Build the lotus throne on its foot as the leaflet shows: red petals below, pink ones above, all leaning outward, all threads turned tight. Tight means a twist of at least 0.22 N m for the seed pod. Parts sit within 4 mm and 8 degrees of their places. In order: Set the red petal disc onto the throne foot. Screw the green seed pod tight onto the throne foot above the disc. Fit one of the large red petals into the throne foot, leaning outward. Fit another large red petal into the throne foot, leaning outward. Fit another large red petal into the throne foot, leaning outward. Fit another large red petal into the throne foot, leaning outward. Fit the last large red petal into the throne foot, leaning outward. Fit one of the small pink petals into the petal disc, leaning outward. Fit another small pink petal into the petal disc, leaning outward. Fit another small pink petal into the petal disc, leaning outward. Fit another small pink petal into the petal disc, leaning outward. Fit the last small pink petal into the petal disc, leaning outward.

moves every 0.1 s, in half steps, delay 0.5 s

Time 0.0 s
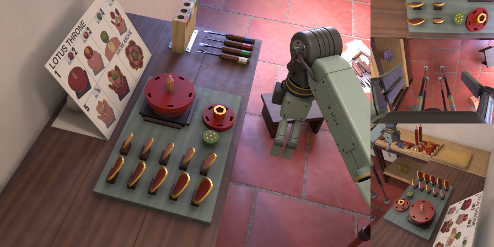C549 R563670393500600500526500597120e597642316

hold
B502498500
B506493500
B513486500
B520479500
B525474500
B529469500
B533465500
B536462500
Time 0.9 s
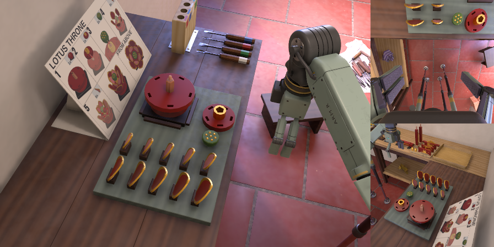C549 R561670396500600500526500597120e596642320

B538460499
B538460500
B537460500
B536461500
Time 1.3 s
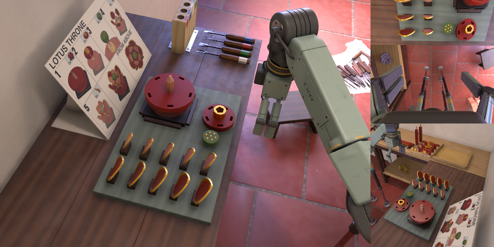C549 R553670412500600500526500597120e587642335

B533464500
B530469500
B525474500
B519480500
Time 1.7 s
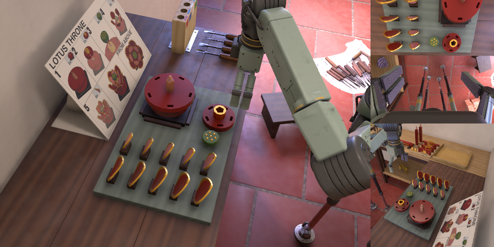C549 R541670433500600500526500597120e576642357

B512487500
B506493500
hold
hold
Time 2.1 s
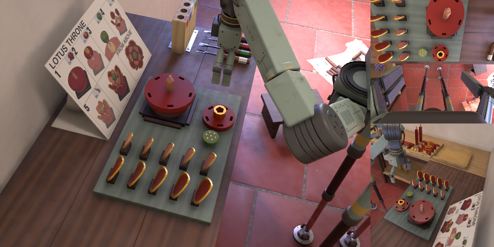C549 R532670450500600500526500597120e566642374

hold
hold
hold
R500498500
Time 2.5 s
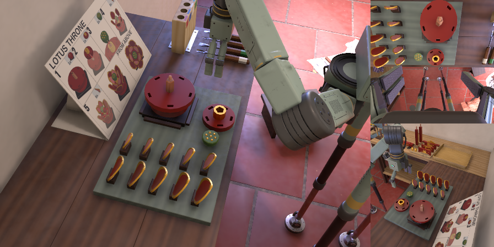C549 R529670455500600500526500597120e564642378

R500488500e500488500
R500474500e500474500
R500466500e500464500
R500470500e500468500
R500484500e500482500
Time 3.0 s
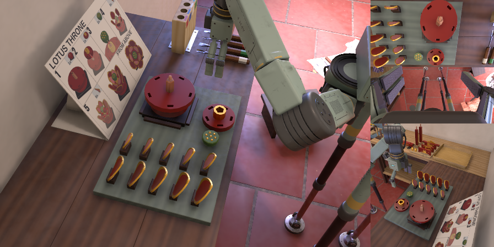C549 R530670454500600500526500597120e564642378

hold
hold
R502504501500496500460
R504514502500488500460
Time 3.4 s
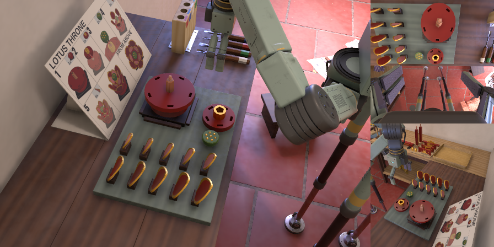C549 R530663454500600500526500597120e564636378

R505536503500468500460
R510560503500446500460
R515584506500428500460e508518481
R519602508500414500460e489544478
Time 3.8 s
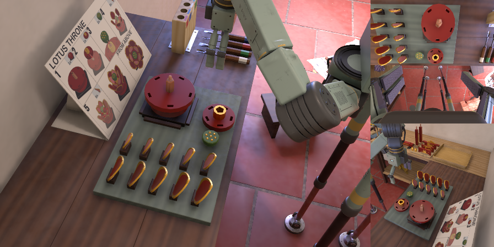C549 R530663454500600500525500597120e564635378

R518616509500410500464e482554479
R519626510502408501500e487548482
R516622508502422501500e489542487
R514616507500436500500e479554489
